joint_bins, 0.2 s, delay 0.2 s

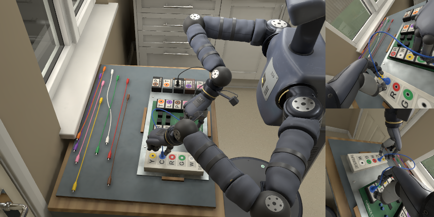R joints 91 9 -95 122 52 -79 83, 376 105 89, 0 0 -100, 82 57 0, 23, tips 15 29 124, 24 66 125, 7 66 125, -10 40 66, -22 39 59. L joints 76 68 -78 120 74 -57 19, 494 224 89, 0 0 -100, -82 58 0, 23, tips 15 -28 124, 24 -66 125, 6 -66 125, -10 -41 65, -22 -40 59. Torso joints 634. Base. Camera 445 889 977, 5 -70 -71, -100 -8 1

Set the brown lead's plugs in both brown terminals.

130 141 131 136 132 129 123 59 128 128 128 128 127 128 128 128 128 128 128 128 128 128 128 129 135 131 123 140 128 114 60 128 128 128 128 128 128 128 128 128 128 128 128 128 128 128 128 128 128 128
